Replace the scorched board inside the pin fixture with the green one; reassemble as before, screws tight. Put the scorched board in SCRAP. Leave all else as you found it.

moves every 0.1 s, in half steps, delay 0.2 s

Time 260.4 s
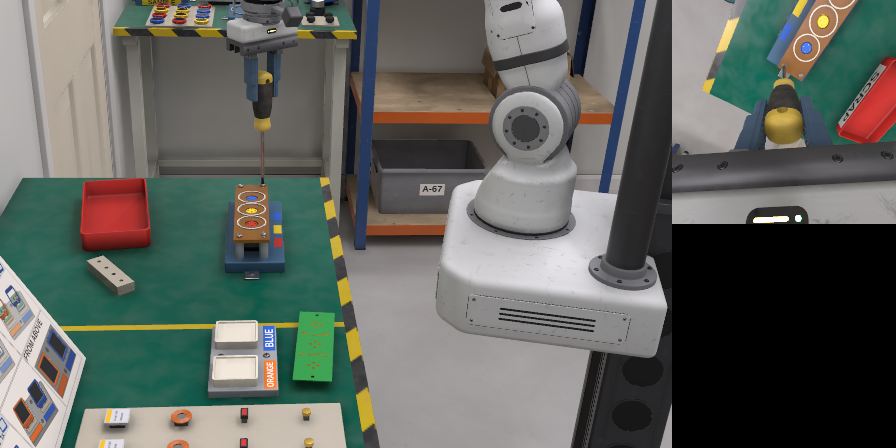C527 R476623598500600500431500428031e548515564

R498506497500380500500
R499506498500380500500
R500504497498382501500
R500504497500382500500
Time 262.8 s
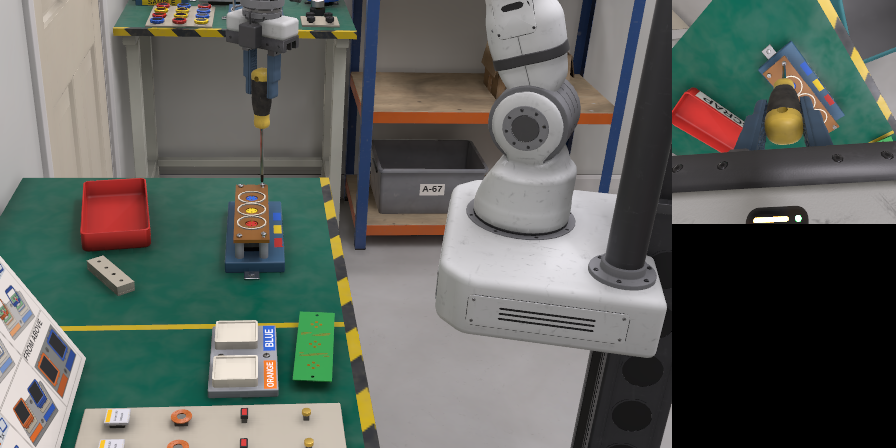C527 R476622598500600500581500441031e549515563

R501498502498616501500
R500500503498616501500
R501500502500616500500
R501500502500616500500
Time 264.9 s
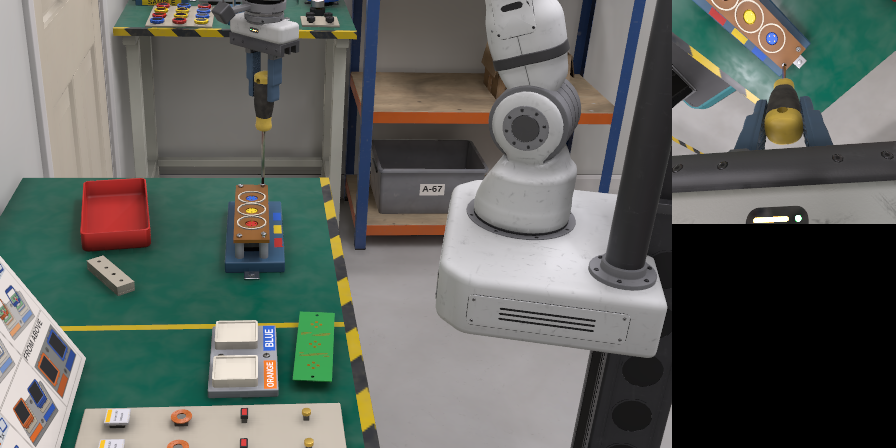C527 R477623598500600500416500555031e549515564

R497506500500380500500
R497506500500380500500
R497504500500382500500
R497504500500382500500
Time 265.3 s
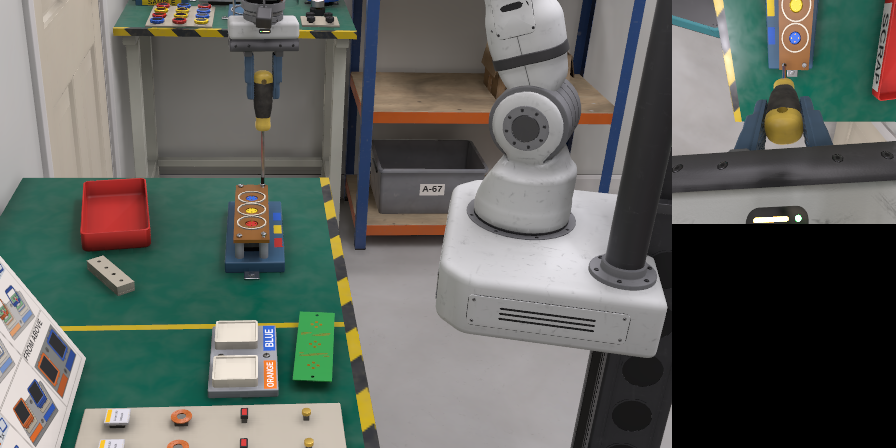C527 R476623598500600500404500473031e548515564

R498504497500380500500
R498504497500380500500
R498504497500380500500
R499504498500382500500
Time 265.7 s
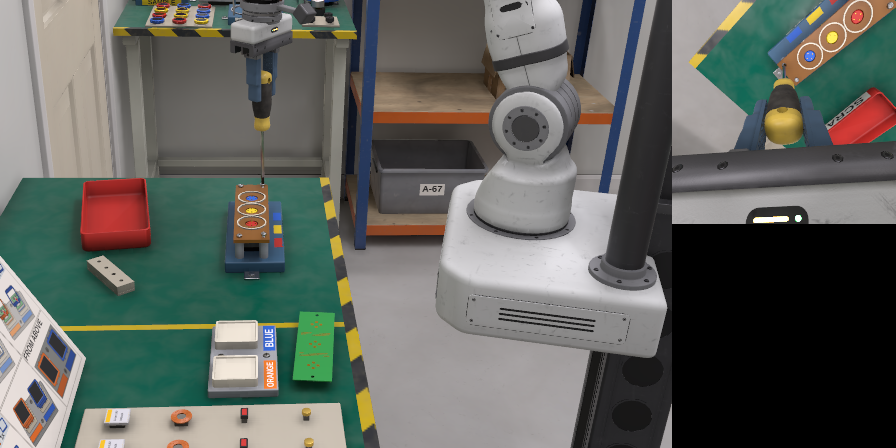C527 R476623598500600500457500410031e548515564

R500504497498382501500
R500504497498380501500
R500504497500380500500
R500504497500382500500
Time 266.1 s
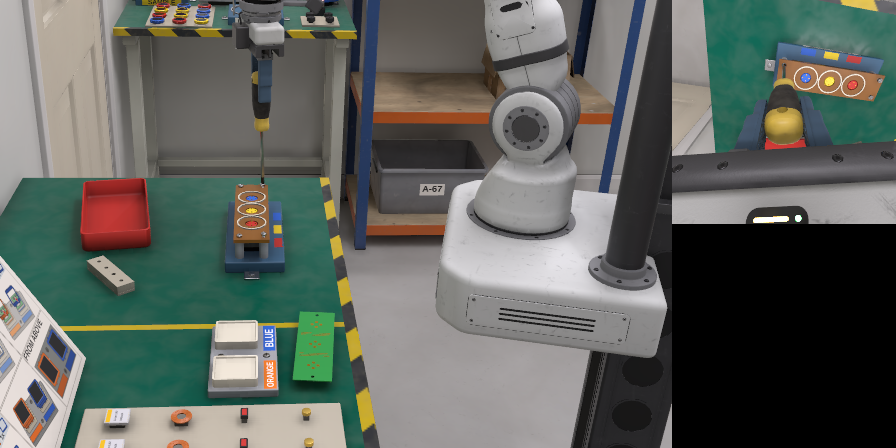C527 R476623598500600500540500409031e548515564

R502504499500382500500
R502504499500380500500
R502504499500380500500
R502504499500380500500
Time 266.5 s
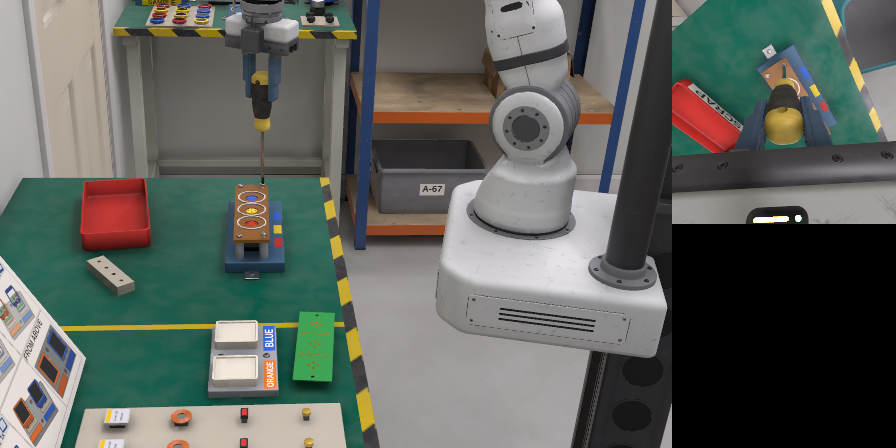C527 R476623598500600501596500471031e548515564

R503504500500380500500
R503504500500390500500
R501496502498430501500
R500490500498480501500
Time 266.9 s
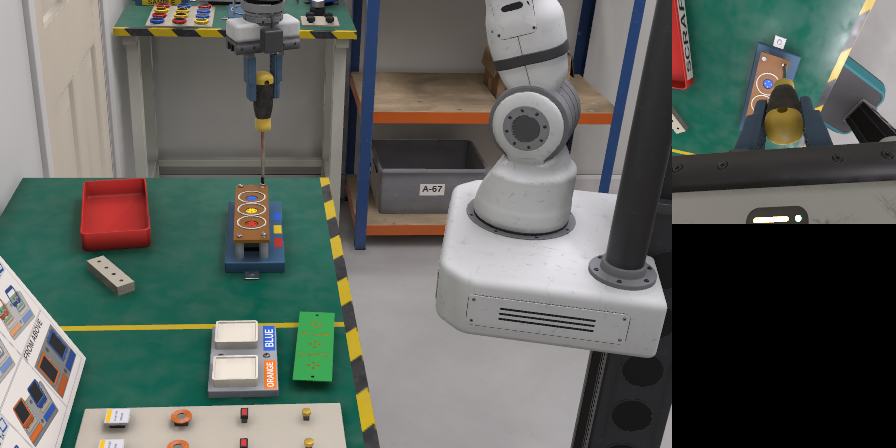C527 R477623597500600501584499554031e549515563

R499488498498540501500
R499492498500590500500
R497498500500612500500
R498500501500616500500
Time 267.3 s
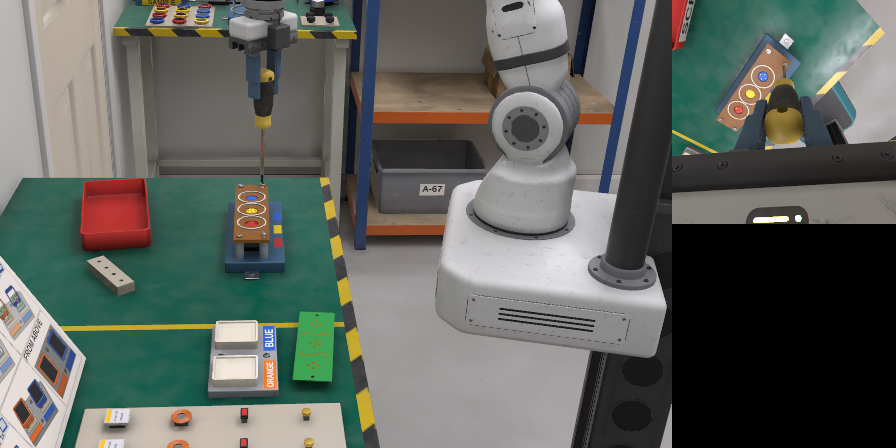C527 R477622597500600500574500568031e550515563

R498500501500616500500
R498500501498616501500
R498500501498616501500
R498498501498616501500
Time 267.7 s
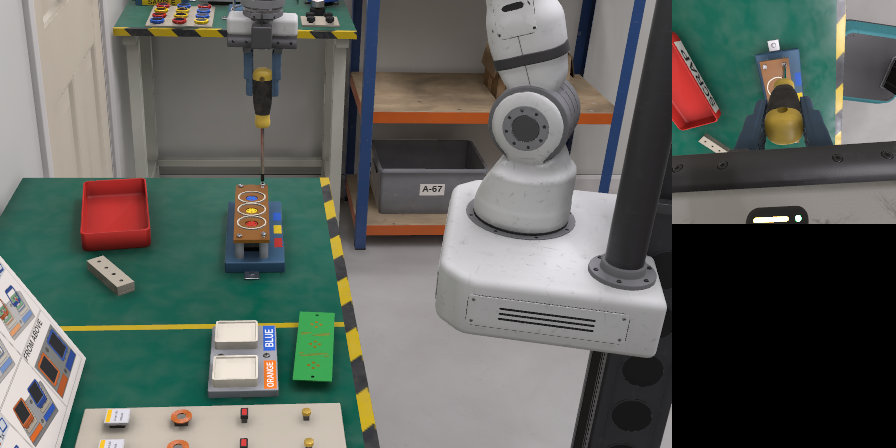C527 R476622597500600500600500490031e549515563

R498498501499618498500
R498500501499618498500
R500500503500616500500
R501500502498616501500
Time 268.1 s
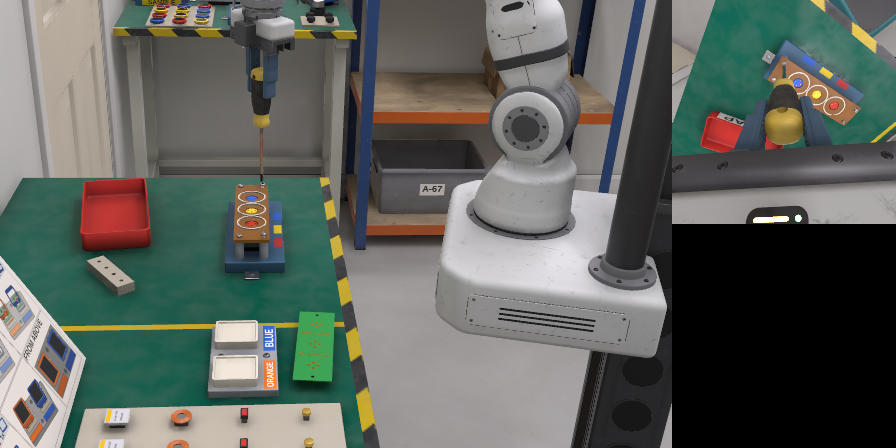C527 R476622598500600500558500418031e549515563

R503498500498616501500
R501500502500616500500
R501500502500618500500
R501500502498618501500
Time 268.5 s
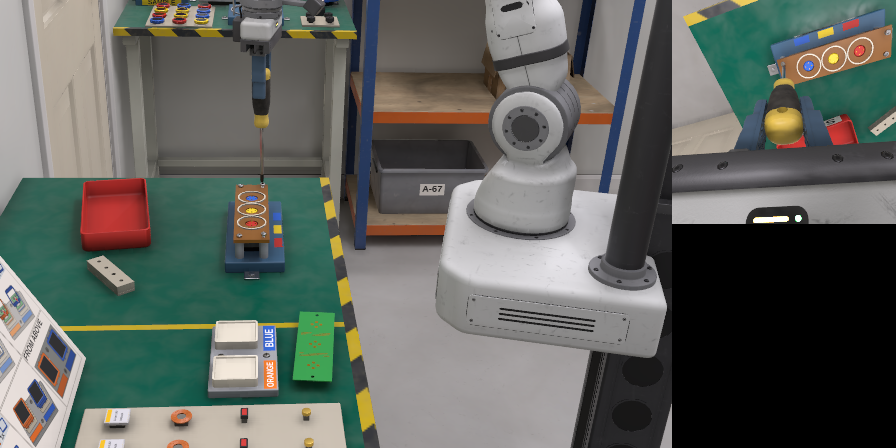C527 R476622598500600500476500403031e549515564

R503498500498616501500
R503498500500616500500
R503500500500616500500
R502500499498616501500
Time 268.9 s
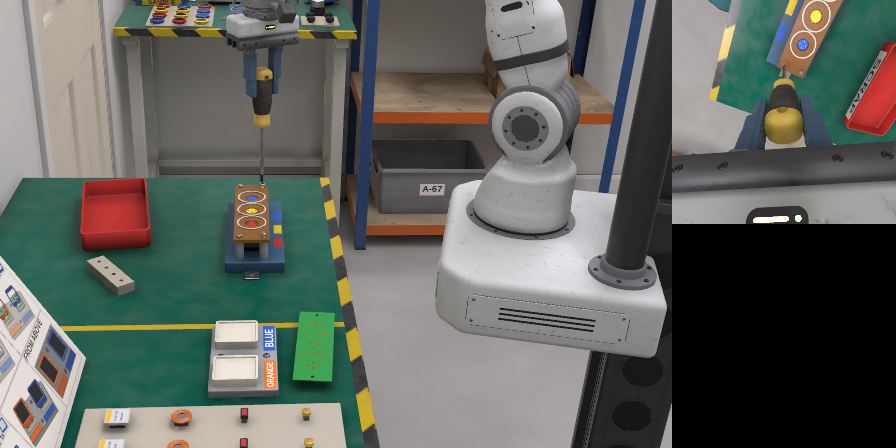C527 R476622598500600500411500455031e549515564

R502502499498618501500
R502504499500610500500
R502508499500568500500
R500510500500526500500
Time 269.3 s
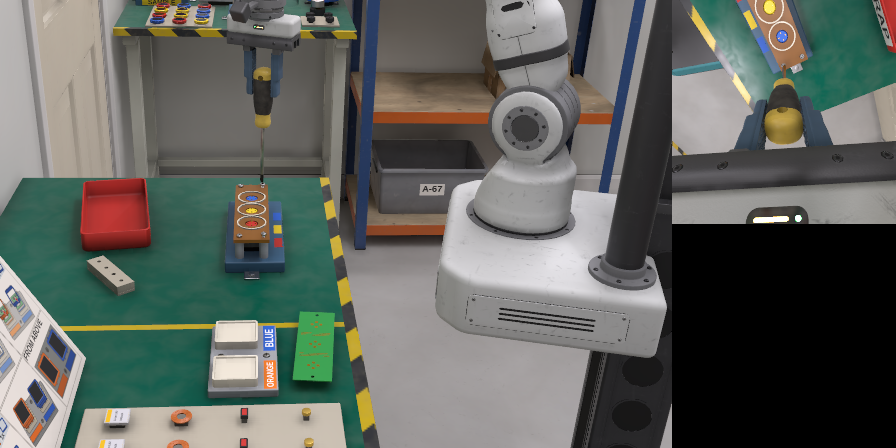C527 R477622598500600500408500538031e549515563

R500508500
hold
hold
R498504501500450500500
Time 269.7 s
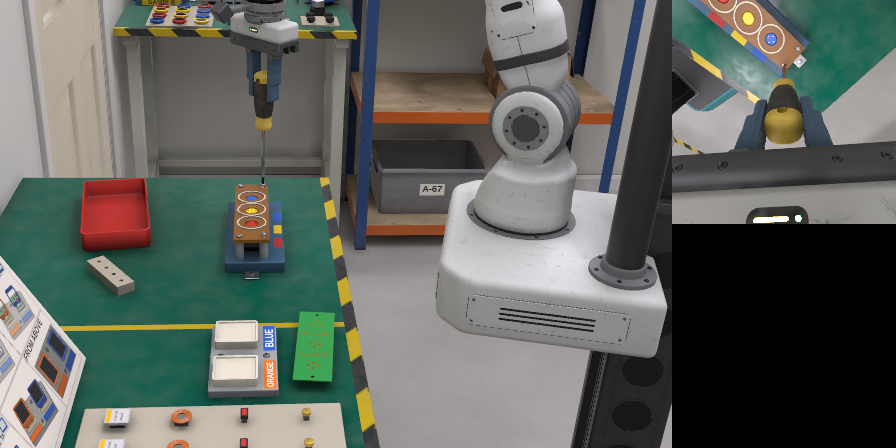C527 R477623598500600500424500565031e549515564

R498504501500400500500
R498504501500378500500
R497504500500376500500
R497504500500378500500
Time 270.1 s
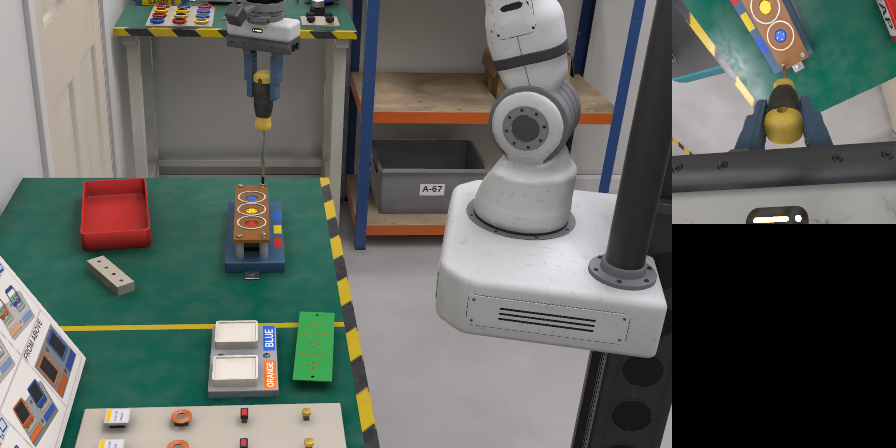C527 R477623598500600500403500525031e548515564

R497504500500378500500
R497504500500376500500
R499504498500376500500
R499504498500376500500
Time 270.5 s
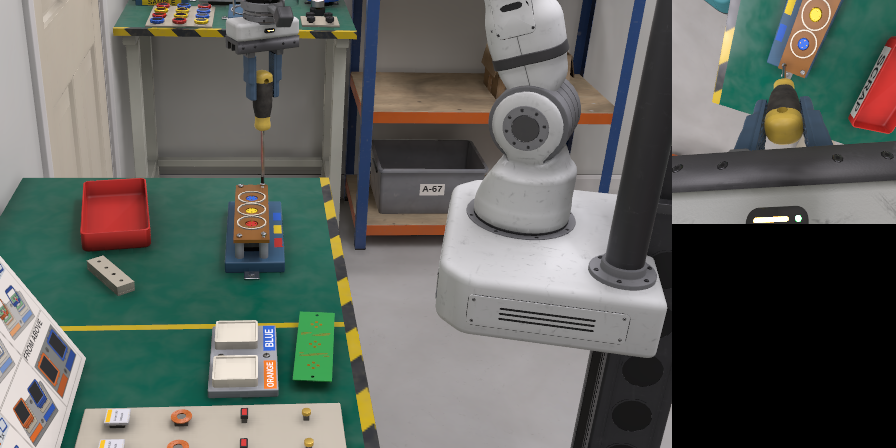C527 R476623598500600500420500440031e548515564

R499504498500376500500
R498504497500376500500
R498504497500378500500
R500504497500378500500
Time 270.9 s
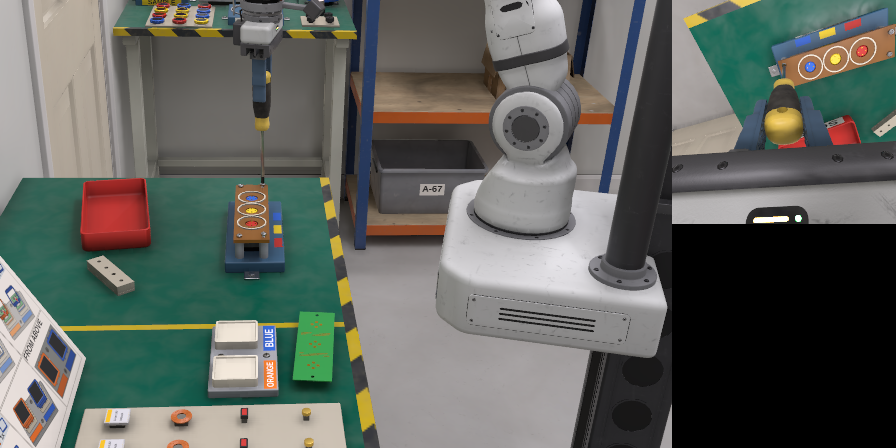C527 R476623598500600500496500400031e548515564

R500504497500376500500
R502504499500376500500
R502504499500376500500
R502504499500376500500
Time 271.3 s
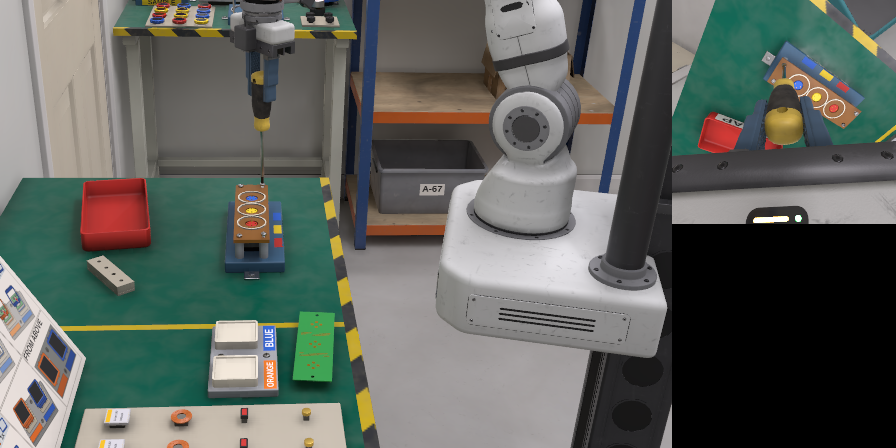C527 R476623598500600501575500434031e548515564

R502502499500384500500
R502496499500424500500
R502490499500468500500
R500490500
